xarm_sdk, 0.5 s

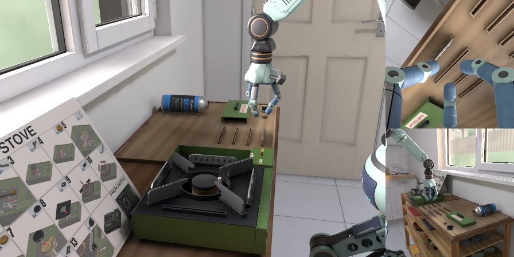R 349 -72 118, 0 0 -100, 98 19 0, 32, tips 0 -24 146, 21 12 146, -21 12 147. Base. Camera 293 1041 497, 22 -90 -37, -97 -22 -3
arm.set_servo_cartesian([349.5, -71.9, 117.6, 179.8, -0.1, 100.8])
arm.set_gripper_position(191)
arm.move_thumb(0.0, -24.2, 146.4)
arm.move_index(20.7, 11.9, 146.4)
arm.move_middle(-20.5, 12.0, 146.6)
base.move(0.0, 0.0, 0.0)

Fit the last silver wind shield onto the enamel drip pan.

arm.set_servo_cartesian([340.6, -105.3, 66.4, 179.9, 0.0, 89.7])
arm.set_gripper_position(190)
arm.move_thumb(0.0, -24.3, 146.4)
arm.move_index(20.8, 11.9, 146.3)
arm.move_middle(-20.7, 12.0, 146.5)
